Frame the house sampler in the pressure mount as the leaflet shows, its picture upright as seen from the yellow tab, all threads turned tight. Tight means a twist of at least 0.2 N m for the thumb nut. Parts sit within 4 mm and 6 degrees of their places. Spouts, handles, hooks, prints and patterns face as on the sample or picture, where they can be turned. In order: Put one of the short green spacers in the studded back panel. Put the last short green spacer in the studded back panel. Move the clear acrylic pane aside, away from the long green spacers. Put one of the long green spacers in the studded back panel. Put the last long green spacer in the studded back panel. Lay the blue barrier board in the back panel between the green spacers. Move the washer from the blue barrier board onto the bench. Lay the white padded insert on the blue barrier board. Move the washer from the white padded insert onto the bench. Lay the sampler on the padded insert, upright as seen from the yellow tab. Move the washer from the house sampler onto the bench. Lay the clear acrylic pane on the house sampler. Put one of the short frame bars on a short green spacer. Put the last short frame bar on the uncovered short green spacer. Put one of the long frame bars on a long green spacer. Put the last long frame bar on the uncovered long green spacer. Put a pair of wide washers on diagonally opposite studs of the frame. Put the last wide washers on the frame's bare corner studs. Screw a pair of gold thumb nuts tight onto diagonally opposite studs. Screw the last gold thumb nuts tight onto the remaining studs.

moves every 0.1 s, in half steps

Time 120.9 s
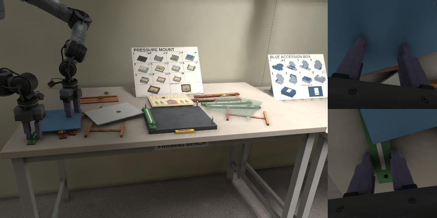C522 R376621468500600500599500516027e298558430 L397617521500600500530500595050e393518588

R449500477
R454500480
R465500484
R482500493
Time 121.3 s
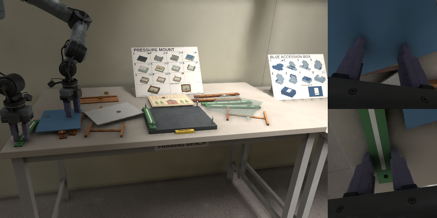C522 R367621464500600500599500517027e288555427 L397617521500600500530500595050e393518588

R495500497
hold
hold
R500482500 L498488500
R500458500 L498468500
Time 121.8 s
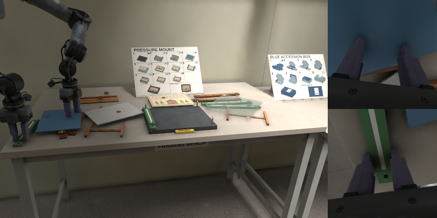C522 R367619464500600500599500516027e288554425 L397616521500600500530500595050e394518588

R502432500 L502442498
R502418500 L502428498e521456506
R500428500 L502438500e526446499
R498450500 L500456502e522452496
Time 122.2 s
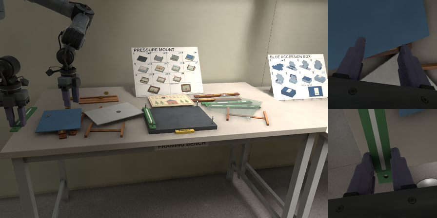C522 R367603463500600500599500516027e294553414 L397603520500600500530500595050e398510590

R498474502 L498478500e511474496
hold
hold
L500500500
hold
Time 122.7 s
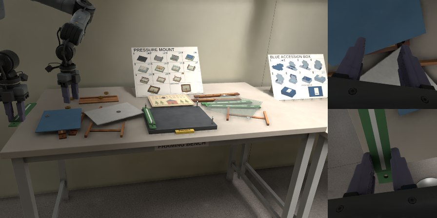C522 R367600464500600500599500517027e296553412 L397600521500600500530500595050e399506589

hold
B502498503
B508495510
B516490521
B524485532
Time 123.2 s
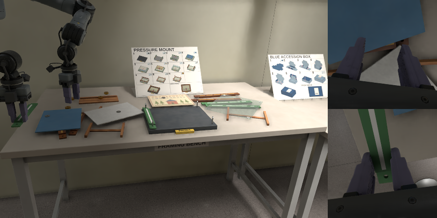C522 R371600463500600500598500520027e302553409 L399600521500600500527500596050e400506590

B532481542
B539477550
B545473558
B550471565
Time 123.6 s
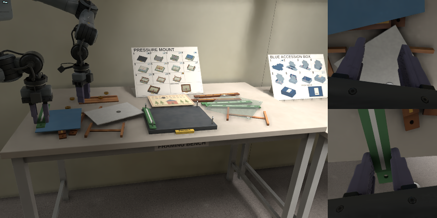C522 R393600463500600500594500534027e333553399 L413600524500600500512500599050e402506592

B554470570
B556468573
B557467574
B558468574
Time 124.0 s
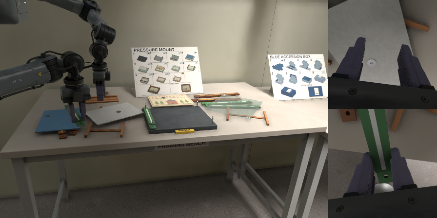C522 R426600468500600499584500555027e381553393 L431600532500600500489500599050e405506596

B557469573
B553470570
B549471565
B544474558
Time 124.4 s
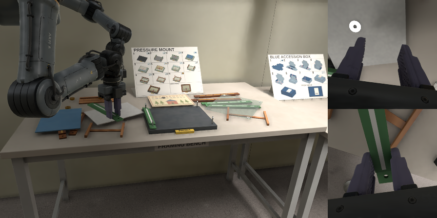C522 R456600481500600500570500571027e428553397 L446600544500600500468500595050e407506601

B539478550
B532481541
B524485532
B516490522
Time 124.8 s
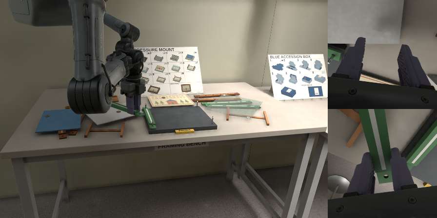C522 R471600491500600500561500580027e456553405 L454600553500600500457500590050e408506604

B507495511
hold
hold
hold
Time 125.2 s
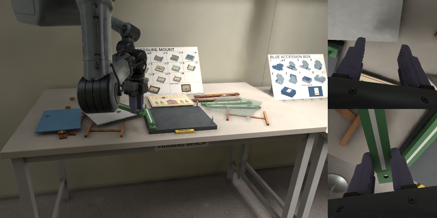C522 R473600493500600500558500581027e460553406 L455600554500600500454500589050e408506604

hold
hold
hold
R521500504500506500500
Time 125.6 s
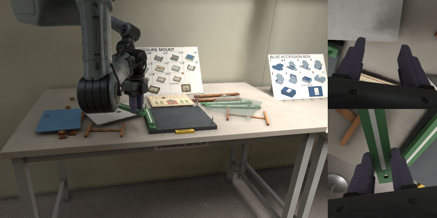C522 R474600493500600500558500581027e459553406 L455600554500600500454500589050e408506604

R547500510500512500500
R572498517500518500500
R593500521500524500500
R602500522500528500500
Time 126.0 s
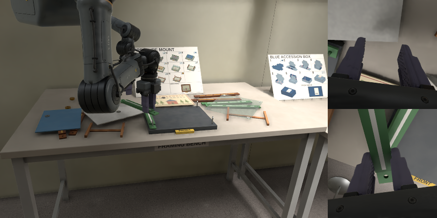C522 R489600496500600500569500573027e458556415 L455600554500600500454500589050e408506604

R604498522500528500500
R604498522500526498500
R604500524500528498500
R604500524500528500500
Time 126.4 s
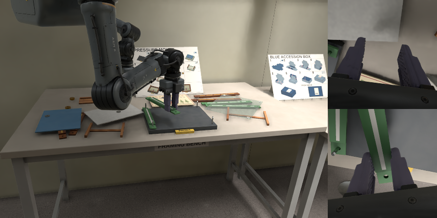C522 R512600501500600499583500556027e464560430 L455600554500600500454500589050e408506604

R604498522502526500500
R602498522502526498500
R602500522500528498500
R602500524500528500500
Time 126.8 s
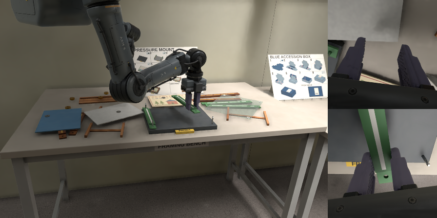C522 R535600507500600500593501537027e475558446 L455600554500600500454500589050e408506604

R598498523500526500500
R576498516500520498500
R550498509500512498500
R523500504502506498500
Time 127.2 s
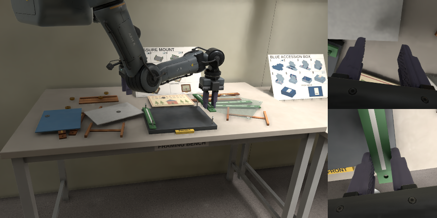C522 R552600510499600499597501522027e484554458 L455600555500600500454500589050e408506604

R507500503
R500500500500500500500
hold
R500502500
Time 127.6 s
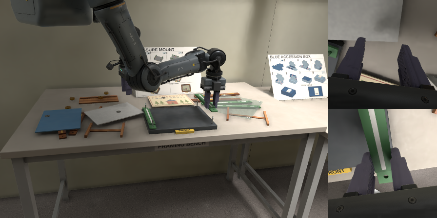C522 R553600511500600500598500521027e485554458 L455600554500600500454500589050e408506604

R500518500
R500532500
R500532500
R500526500
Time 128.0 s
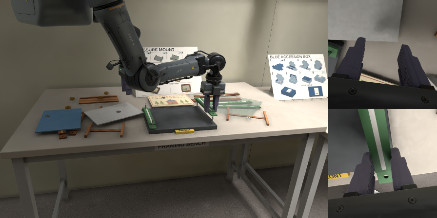C522 R553605511500600500598500521027e483554460 L455600555500600500454500589050e408506604

R500522500
R500520500
R500512500
hold
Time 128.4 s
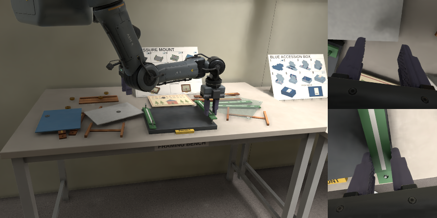C522 R553609511500600500598500521027e481554462 L455600555500600500454500589050e408506604

hold
hold
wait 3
R502498498
hold
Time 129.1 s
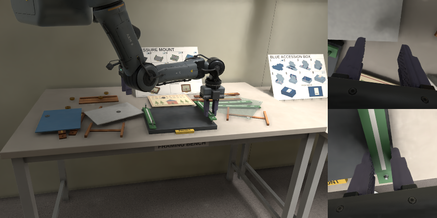C522 R553610511500600500598500522027e481554462 L455600555500600500454500589050e408506604

hold
hold
R502514500
R502528500
R500530498
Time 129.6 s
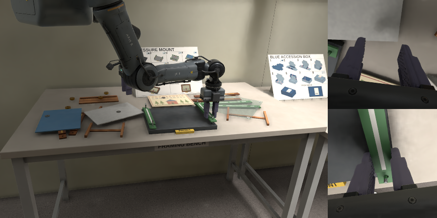C522 R554612511500600500598500521027e481554463 L455600555500600500454500589050e408506604

R500522498
R502512500
hold
hold
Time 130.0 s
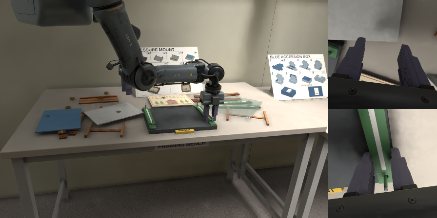C522 R554616511500600500598500521027e480554465 L455600555500600500454500589050e408506604

hold
R500502498500500500513
hold
hold
hold
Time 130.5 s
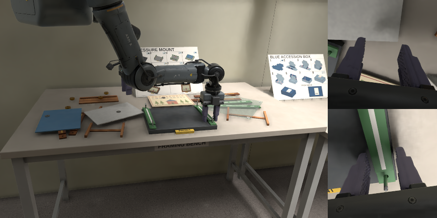C522 R554616511500600500598500521040e480554464 L455600555500600500454500589050e408506604

hold
R500498502
hold
hold
hold
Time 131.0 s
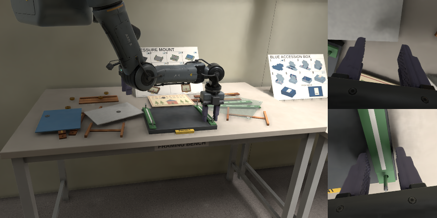C522 R554616511500600500598500521040e480554464 L455600554500600500454500589050e408506604

R500492500 L479500508
R500482500 L457500518
R498470500 L430500529
R500458498500498500500 L411500537
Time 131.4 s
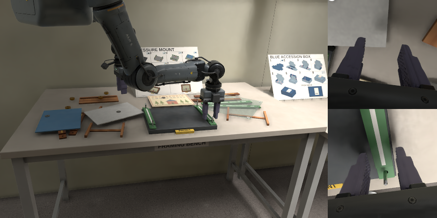C522 R554612511500600500598500521040e481554463 L446600558500600500454500589050e399506609

R508450490500492500500 L401502538
R517450481500486500504 L401502538e398480531
R531460468500476500500 L404500540
R539476458500468500500 L404498540
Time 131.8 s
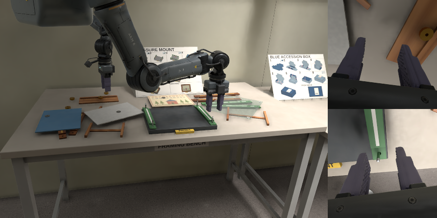C522 R558601506500600500595500533040e485554458 L424600567500600500454500589050e376502615

R542490454500464500500 L401500538
R544496451500462500500 L399502539
R546498449500464500500 L402500540
R546500449500464500500 L404500540
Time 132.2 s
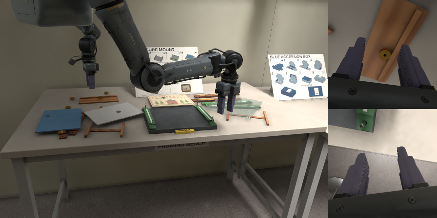C522 R567600496500600500582500558044e488553457 L402600576500600500454500589050e348496614

R546500451500462500500 L402500540
R544500451498462500500 L401500538
R544500451500464498500 L402500540
R544500451500464498500 L404502540
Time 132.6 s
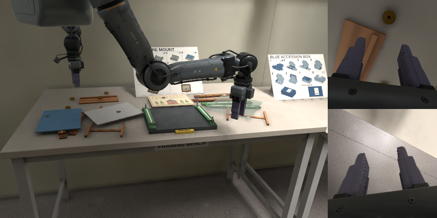C522 R578600485500600500562500579044e493551456 L380600584500600500454500589050e322485604

R544500451500462500500 L404500540
R544498451500464500500 L404500540
R541498456500468500500 L404500540e438458440
R534500461500472500500 L409500537
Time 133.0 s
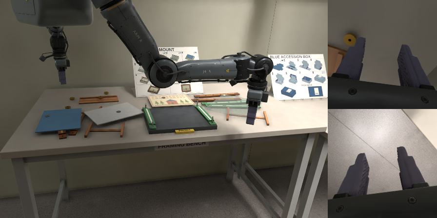C522 R586600475500600500540500592044e499547454 L361600592500600500454500589050e307475591

R526500473500478498500 L430500529
R517500483500486498500 L451500519
R509500492 L476500511
L492500503
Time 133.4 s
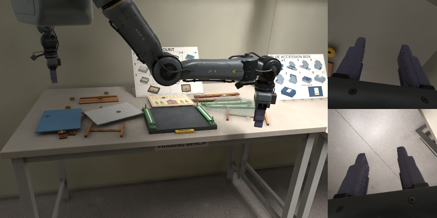C522 R591600470500600500526500596044e502545453 L346600598500600499454500589050e302471585

hold
hold
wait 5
B501501503
B507503513
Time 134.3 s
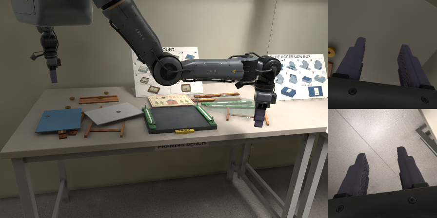C522 R591600470500600500527500596044e502545453 L346600598500600500454500589050e302471585

B514507527
B521511541
R499500506 B527514552
B532516561
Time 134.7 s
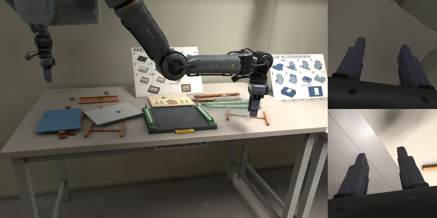C522 R594600502500600500515500599044e508545474 L336600599500600500444500583050e294471581

B535518567
B536519571
B536520571
B535519568
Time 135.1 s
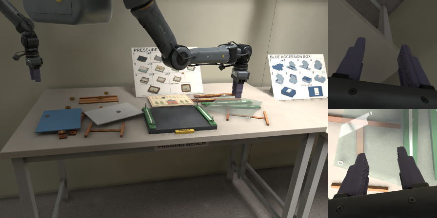C522 R592600552500600500496500600044e513545514 L320600599500600500429500570050e281471572

B532517563
B528514555
B523511544
B517508532
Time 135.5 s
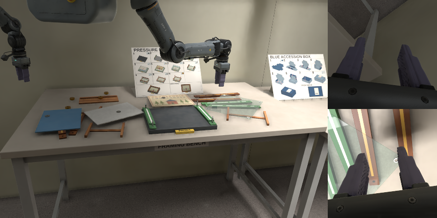C522 R579600605500600500476500597044e510545546 L303600596500600500416500555050e272471563

B509505518
hold
hold
hold
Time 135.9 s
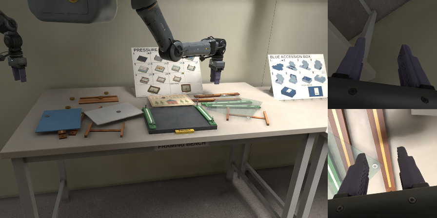C522 R576600612500600500473500596044e509545551 L301600595500600500415500552050e270471561

hold
hold
hold
hold
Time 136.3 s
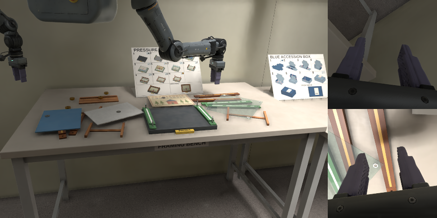C522 R576600612500600500473500596044e509545551 L301600595500600500415500552050e270471561

hold
R502518500
R504536499
R504554497
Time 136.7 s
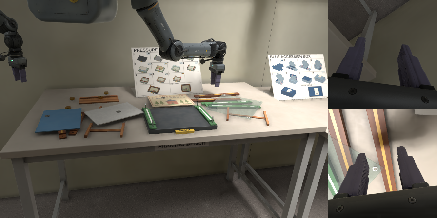C522 R577605612500600500473500596044e509545552 L301600595500600500415500552050e270471561

R504566499
R504564499
R502550500
R500532500
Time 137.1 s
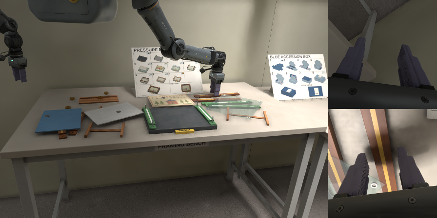C522 R577617612500600500473500596044e511543553 L301600595500600500415500552050e270471561

R500520500
R500510500
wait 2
R500500500500500500460
R500500500500500500460
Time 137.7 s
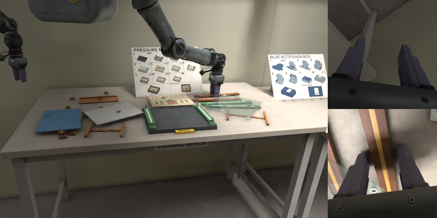C522 R577620612500600500473500596044e511543554 L301600595500600500415500552050e270471561

R500500500500500500460
hold
hold
R500500500500500500465
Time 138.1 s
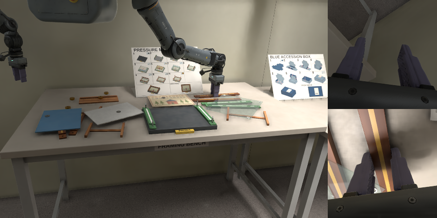C522 R577620612500600500473500596027e511543554 L301600595500600500415500552050e270471561

hold
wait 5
R499500506500496500500
R498500513500490500500
R497500517500486500500
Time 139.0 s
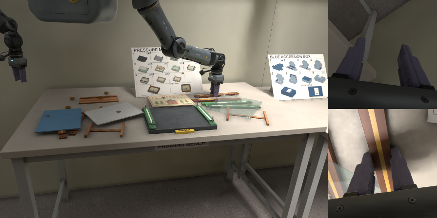C522 R577620614500600500468500595027e512542555 L301600595500600500415500552050e270471561

R495500519500482500500
R495500519500482500500
R497500517500484500500
R499500514500486500500
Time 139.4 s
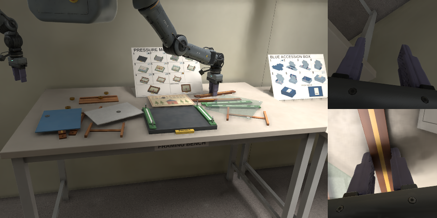C522 R576620618500600500456500590027e513539557 L301600595500600500415500552050e270471561

R498500513500488500517
hold
hold
hold
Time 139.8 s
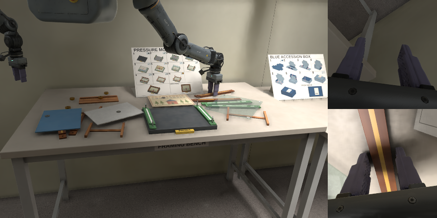C522 R576620619500600500453500588044e514538558 L301600595500600500415500552050e270471561

hold
hold
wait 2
L500490500
L500480500
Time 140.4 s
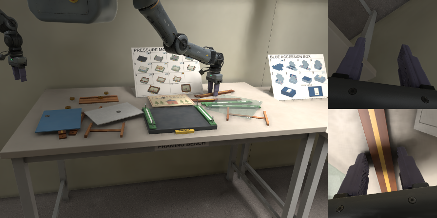C522 R576620619500600500453500588044e514538558 L301598595500600500415500552050e270470561

L500476500
L500480500
L500490500
L500496500
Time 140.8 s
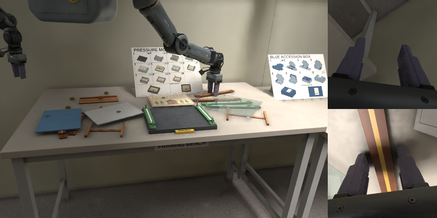C522 R576620619500600500453500588044e514538558 L301595595500600500415500552050e270468558

hold
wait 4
L500500498
hold
hold
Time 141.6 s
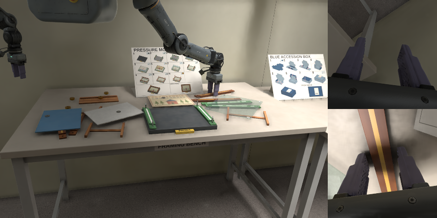C522 R576620619500600500453500588044e514538558 L301595595500600500415500552050e270468557

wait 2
L500500502
L501502506502500500500
L504502509504498499500
L504502511504496499500
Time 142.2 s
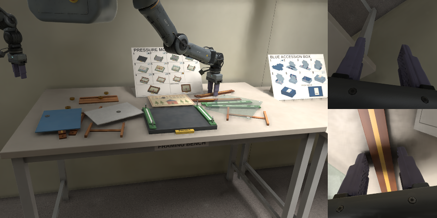C522 R576620619500600500453500588044e514538558 L301595596500600501414500551050e270468558

L505502515506496499500e503498514
L508504519508496499500e501492518
Re502496502 L510504521508496499500e501496514
L511504526510496498500e503500518
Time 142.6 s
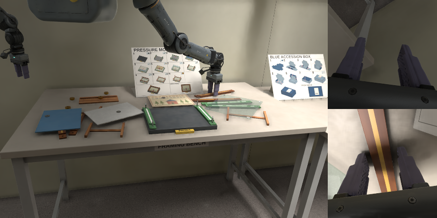C522 R576620619500600500453500588044e514537558 L303596601501600507412498548050e270468561

L513506528512494498500e503502518
L514504530511492496500e501496516
L518504533513492494500e501496518
L523506534515492493500e505500526
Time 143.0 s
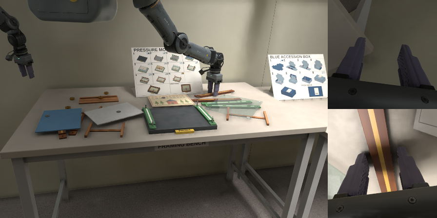C522 R576620619500600500453500588044e514537558 L307597608504598517410496543050e271467565

L525508534515490493500e505504526
L527506534515488493500e504510524
L531504537517488491500e504510524
L535504536516486487500e504510522
